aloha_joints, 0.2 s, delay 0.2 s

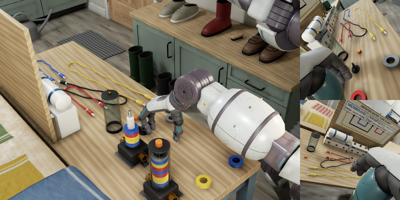R joints 148 86 -60 131 -83 108 -127, 450 -401 344, 0 0 -100, 99 -16 0, 119, tips 21 -14 152, 30 130 154, 6 130 155. L joints 114 36 -72 109 78 -68 12, 711 -40 63, 1 1 -100, -50 86 0, 71, tips 21 -12 154, 29 -104 155, 6 -103 155. Torso joints 318. Camera 1127 786 859, -34 -74 -59, -89 45 -5
[1.986, 0.624, -1.250, 1.897, 1.357, -1.187, 0.204, 0.60, 0.021, -0.012, 0.154, 0.029, -0.104, 0.155, 0.006, -0.103, 0.155, 2.589, 1.507, -1.043, 2.294, -1.449, 1.879, -2.225, 1.00, 0.021, -0.014, 0.152, 0.030, 0.130, 0.154, 0.006, 0.130, 0.155, 0.318]

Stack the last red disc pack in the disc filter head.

[1.965, 0.628, -1.256, 1.900, 1.339, -1.173, 0.201, 0.50, 0.021, -0.020, 0.154, 0.029, -0.099, 0.155, 0.006, -0.096, 0.155, 2.589, 1.507, -1.043, 2.294, -1.449, 1.879, -2.224, 1.00, 0.021, -0.014, 0.152, 0.030, 0.130, 0.154, 0.006, 0.130, 0.155, 0.318]
